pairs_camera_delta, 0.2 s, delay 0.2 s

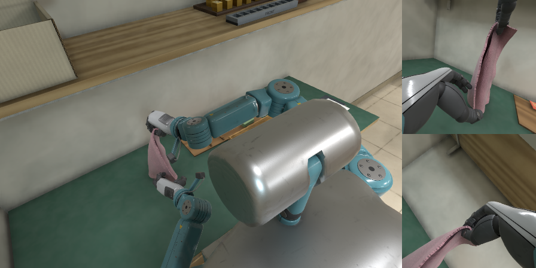R -151 -10 816, -31 30 90, -70 -72 1, 0, tips 17 43 123, 22 57 126, 5 54 124. L -101 155 882, 8 -16 98, 99 10 -7, 55, tips 15 -12 124, 21 -82 125, 4 -82 125. Base. Camera 794, -6 -75 -66

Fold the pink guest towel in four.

R: position x=+0 y=+0 z=+0 thumb thumb_x=+0 thumb_y=+14 thumb_z=-6 index index_x=-2 index_y=-13 index_z=-5 middle middle_x=-1 middle_y=-2 middle_z=-2 | L: position x=-20 y=-8 z=+12 rotation rx=+1.3 ry=-5.7 rz=-5.3 thumb thumb_x=+0 thumb_y=+0 thumb_z=+0 index index_x=+0 index_y=+0 index_z=+0 middle middle_x=+0 middle_y=+0 middle_z=+0 | base forward=+0 left=+0 turn_left=+0.0
